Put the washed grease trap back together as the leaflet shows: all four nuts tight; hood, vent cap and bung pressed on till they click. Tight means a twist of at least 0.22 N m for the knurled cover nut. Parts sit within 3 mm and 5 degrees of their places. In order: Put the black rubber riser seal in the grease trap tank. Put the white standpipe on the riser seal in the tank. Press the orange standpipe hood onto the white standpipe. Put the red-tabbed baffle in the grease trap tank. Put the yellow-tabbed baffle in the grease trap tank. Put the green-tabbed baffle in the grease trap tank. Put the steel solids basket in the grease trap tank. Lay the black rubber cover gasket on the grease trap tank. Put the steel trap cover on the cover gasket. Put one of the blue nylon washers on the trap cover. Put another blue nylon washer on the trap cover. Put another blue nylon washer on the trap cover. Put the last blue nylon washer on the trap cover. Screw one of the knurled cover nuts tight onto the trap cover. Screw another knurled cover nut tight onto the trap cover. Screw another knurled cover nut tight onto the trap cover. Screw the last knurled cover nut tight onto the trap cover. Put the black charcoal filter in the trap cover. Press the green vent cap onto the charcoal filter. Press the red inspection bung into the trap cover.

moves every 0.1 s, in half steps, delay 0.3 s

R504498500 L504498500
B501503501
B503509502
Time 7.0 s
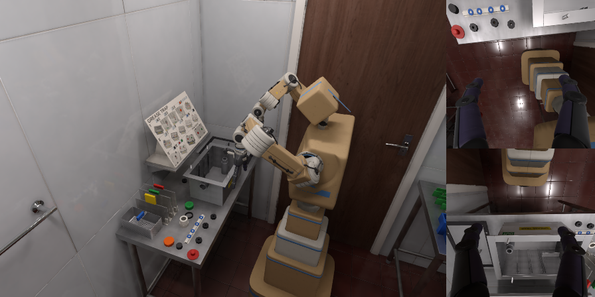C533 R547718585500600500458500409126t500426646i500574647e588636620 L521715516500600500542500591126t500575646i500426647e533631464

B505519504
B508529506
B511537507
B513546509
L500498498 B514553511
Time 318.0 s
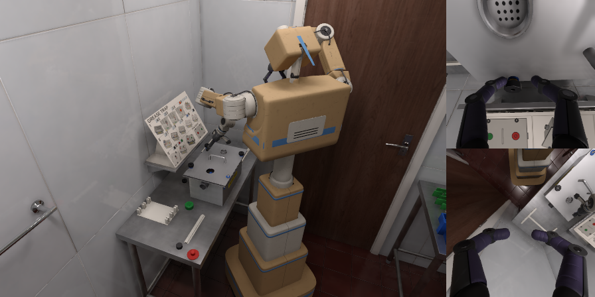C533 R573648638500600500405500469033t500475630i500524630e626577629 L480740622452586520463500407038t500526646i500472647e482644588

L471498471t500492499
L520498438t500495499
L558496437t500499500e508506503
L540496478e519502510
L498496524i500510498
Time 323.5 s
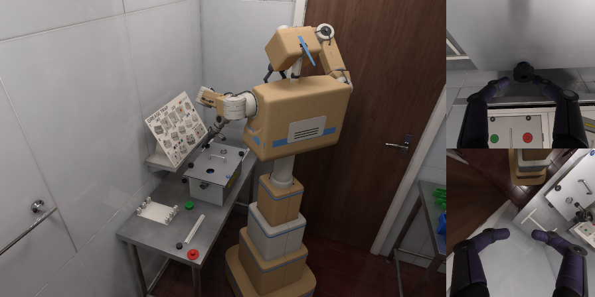C533 R572648639500600500405500469033t500475630i500524630e626577629 L472740626452586519463500407036t500527646i500474647e477643585

L480498560i500503499
L446498557
L444496517
L466496475504498500500e471490487
L523498442502486500500t500495499
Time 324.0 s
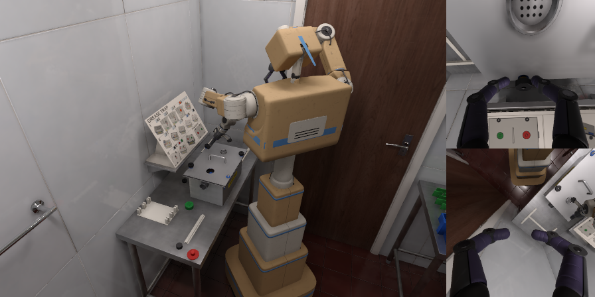C533 R573648638500600500405500469033t500475630i500524630e626577629 L478740627453586518463499407041t500532647i500474646e482644587

L566496440500472500500t500499499e541512518
L557496467498462500500e564510528
L522496500498460502500t500501500i500509499e558506523
L494496522500460502500i500506499
L484498523500462500500
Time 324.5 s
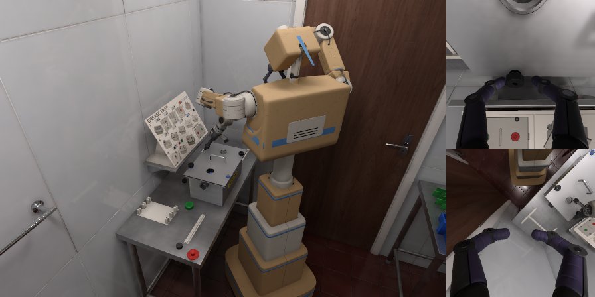C533 R572648638500600500405500469033t500475630i500524630e626577629 L479740620451586513475500403041t500526646i500468647e484644589

L478498518500462500500
L477496514500464500500
L485496507500476500500i500502500
hold
Li500499500
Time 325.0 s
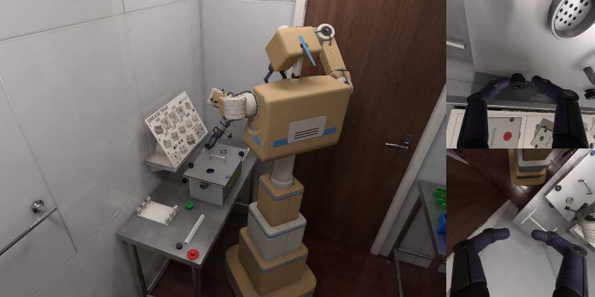C533 R573648639500600500405500469033t500475630i500524630e626577628 L477740625449586494510500401036t500527646i500474646e497648592

hold
hold
hold
L499498494
hold
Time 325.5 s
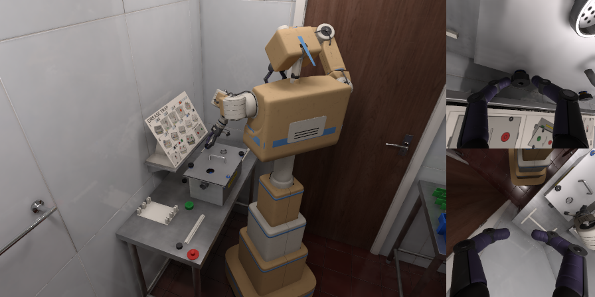C533 R573648638500600500405500469033t500475630i500524630e626577628 L476740626449586491517500401036t500527646i500475646e498649592

L501496494
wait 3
Lt500495500i500504500
L500498496
hold
Lt500500501i500500501
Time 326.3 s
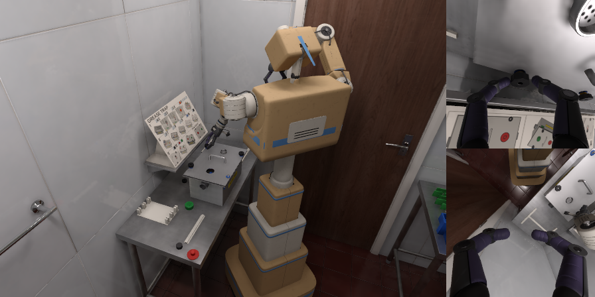C533 R573648638500600500405500469033t500475630i500524630e626577629 L476740626449586491517500401036t500527646i500475646e498648592

L500496496500508500500t500489496i500516495
L501496494500522500500t500478491i500532486
L499498494500532500500t500470485i500543476
L499496494502536500500
L501496494502536500500t500471486i500543476
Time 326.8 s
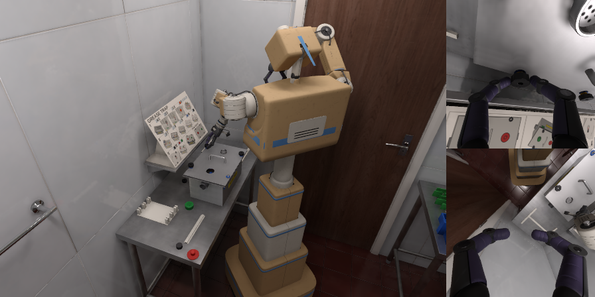C533 R573648638500600500405500469033t500475630i500524630e626577629 L476740626449586493513500401028t500522646i500478646e495648592

L501496494500536500500
L501496494498538500500i500543475
L501496494498538500500e471480491
L501496494500532500500
L500496496500524500500
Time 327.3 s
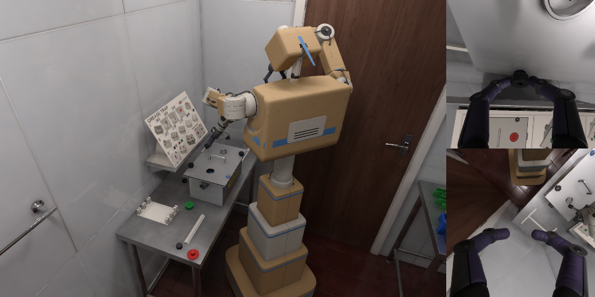C533 R573648638500600500405500469033t500475630i500524630e626577629 L476740625450586512478500402026t500520645i500478646e485644589

L500496496500516500500
L500496496500512500500
L500496496500512500500
L500496496498514500500
L500496496498518500500e479502488
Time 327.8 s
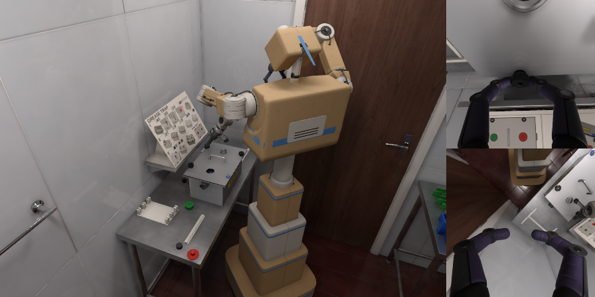C533 R573648638500600500405500469033t500475630i500524630e626577629 L476740625453586521460501408026t500520645i500478646e480641587

L500496496500528500500e468506479
L501496494500534500500e457508470
L501496494500538500500
L501496494500534500500
L500496496500524500500
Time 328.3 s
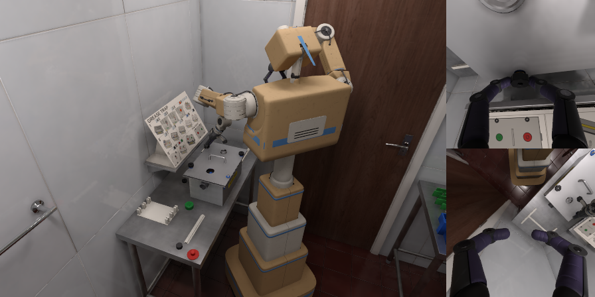C533 R573648638500600500405500469033t500475630i500524630e626577629 L475740625457586528445500416026t500520645i500478646e473642583

L502496496500518500500e483500484
L502496496500516502500
L502496496500514500500e483502484
L502494496500514500500
L502496496500516500500
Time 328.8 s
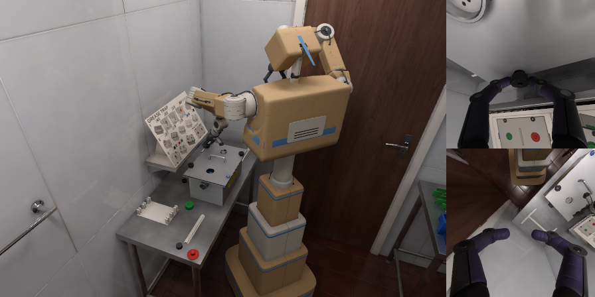C533 R573648638500600500405500469033t500475630i500524630e626577629 L475740625464586537429501430026t500520645i500477647e466641578

L502496496498516502500e483500486
L502494496498516500500
L502496496500516500500
L502496498500500500500
Lt500473488i500544474
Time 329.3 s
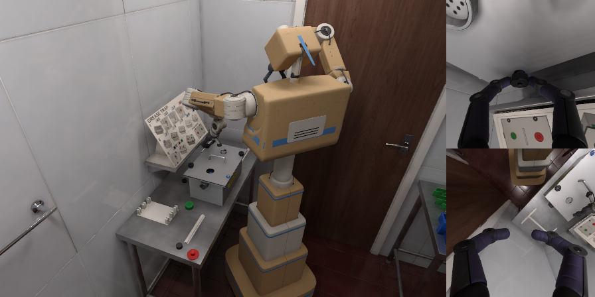C533 R573648638500600500405500469033t500475630i500524630e626577629 L475740625469586541421500439026t500520645i500477647e462641574

hold
hold
hold
Lt500477490i500540478
Lt500490497i500518494
